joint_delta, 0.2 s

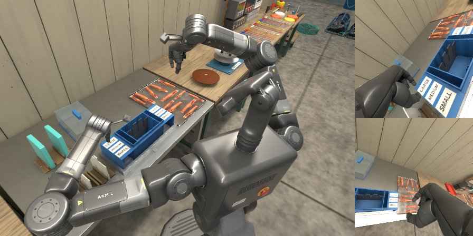R joints 128 7 -78 80 -92 101 -107, 432 51 1309, 0 0 -100, 100 0 0, 19, tips 15 23 124, 15 71 125, 7 44 75, -10 40 66, -21 39 59. L joints -25 89 32 126 69 -63 43, 405 374 1030, 4 -4 -100, -100 -3 -4, 10, tips 15 -29 124, 15 -64 125, 7 -43 74, -10 -41 66, -22 -40 59. Torso joints 315. Base. Camera -274 393 1753, 65 -35 -68, -41 -91 7

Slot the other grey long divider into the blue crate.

R500501500500500500500500t500500500i500500500m500500500r500500500l500500500 L512383572454595437235499t500500500i500500500m499500500r500500500l500500499 B500500500
